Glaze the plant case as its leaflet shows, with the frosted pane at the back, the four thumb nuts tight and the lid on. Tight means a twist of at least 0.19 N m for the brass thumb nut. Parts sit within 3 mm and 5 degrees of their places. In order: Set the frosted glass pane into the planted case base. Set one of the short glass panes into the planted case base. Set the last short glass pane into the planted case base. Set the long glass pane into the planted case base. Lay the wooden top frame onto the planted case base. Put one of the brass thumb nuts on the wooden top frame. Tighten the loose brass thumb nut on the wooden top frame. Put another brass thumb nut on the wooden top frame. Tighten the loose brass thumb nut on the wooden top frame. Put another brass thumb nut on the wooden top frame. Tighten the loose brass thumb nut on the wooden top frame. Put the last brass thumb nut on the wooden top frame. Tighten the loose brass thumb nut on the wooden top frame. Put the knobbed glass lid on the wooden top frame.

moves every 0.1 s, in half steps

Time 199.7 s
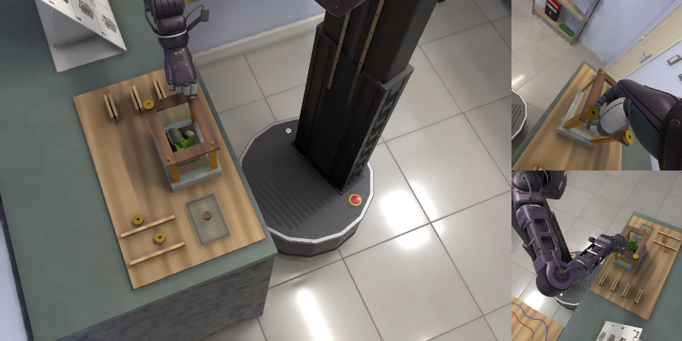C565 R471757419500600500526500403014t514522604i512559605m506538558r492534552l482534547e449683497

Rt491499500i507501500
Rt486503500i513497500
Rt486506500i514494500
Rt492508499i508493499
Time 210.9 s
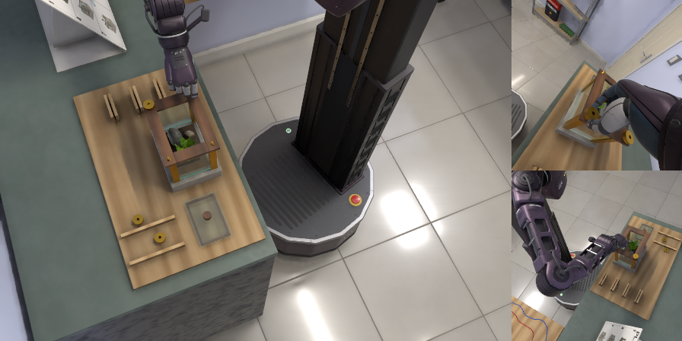C565 R471757418500600500526500403009t511525604i515555606m506538558r492534552l482534547e449683497

Rt507510497
Rt503498500i498502500
Rt502495500i498505500
Rt500495500i499505500
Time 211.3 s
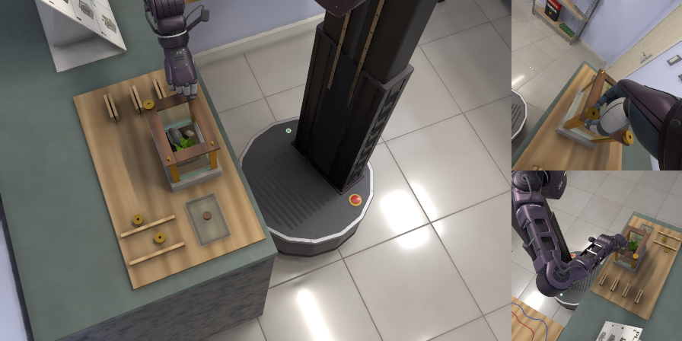C565 R471757419500600500526500403014t514522604i512559606m506538558r492534552l482534547e449683497

Rt494497500i505503500
Rt488502500i511499500
Rt485506500i514494500
Rt489508500i510493500
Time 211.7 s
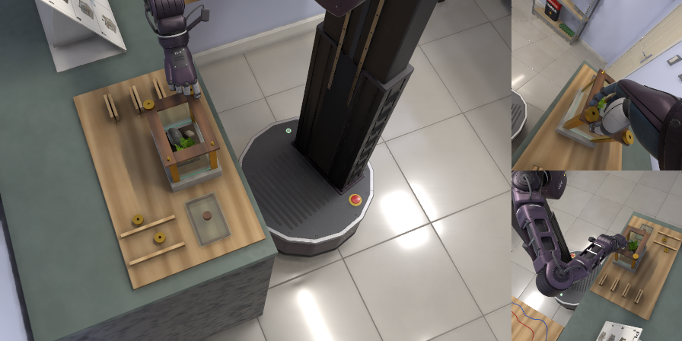C565 R471757419500600500526500403012t501523605i525557606m506538558r492534552l482534547e449683497

Rt497508499i503492499
Rt505510499i497490498
Rt508511498i494489497
Rt509506500i495492498
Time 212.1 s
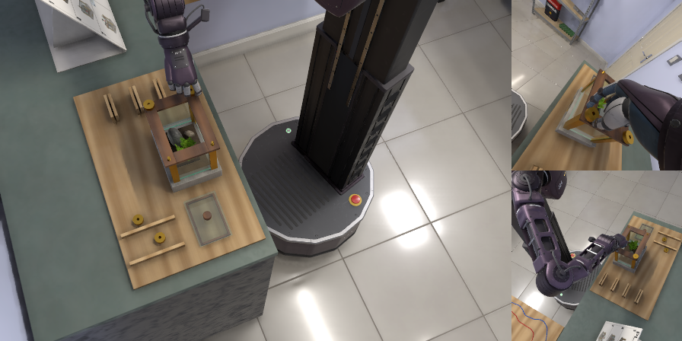C565 R471757419500600500526500403001t501530604i525551605m506538558r492534552l482534547e449683497

Ri495493498
Rt509505499i495493497
Rt509505498i494493497
Rt510506498i494493497
